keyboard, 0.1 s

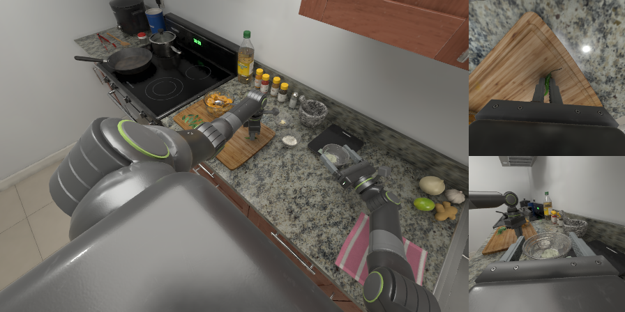R 357 564 416, -41 0 91, 91 0 41, 90. L 81 689 606, 0 100 0, 1 0 -100, 9. Camera 1631, 0 81 58, 100 0 0

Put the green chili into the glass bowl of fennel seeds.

R> x10 L> x1
